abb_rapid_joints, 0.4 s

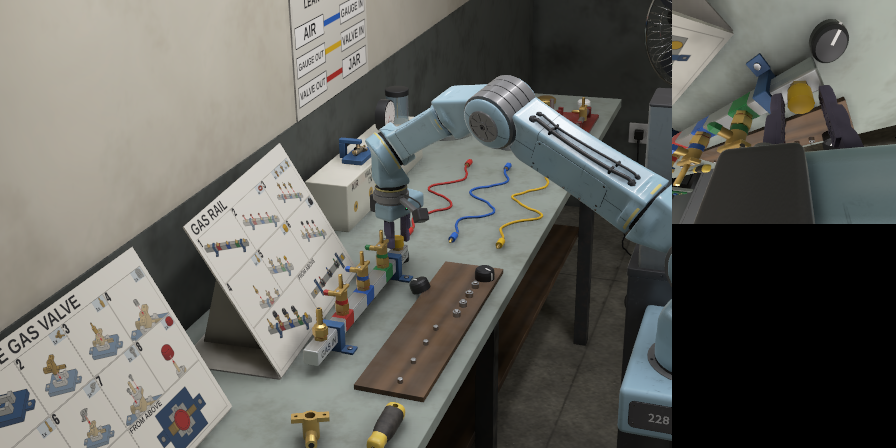R joints 104 59 -18 65 0 68 -32, -188 -610 68, 1 -1 -100, -94 34 -1, 35. Torso joints 531. Base. Camera 1588 69 925, -84 -38 -39, -39 92 -5
MoveAbsJ [103.8,59.2,-17.9,64.9,-0.1,68.4,-32.2], vmax, fine, tool0;
g_MoveTo 34.7;
Set_torso [530.7];
Set_base [0.0,0.0,0.0];

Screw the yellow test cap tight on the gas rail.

MoveAbsJ [110.1,56.6,-5.3,68.4,-12.0,64.9,-75.2], vmax, fine, tool0;
Set_base [-0.1,0.0,0.0];
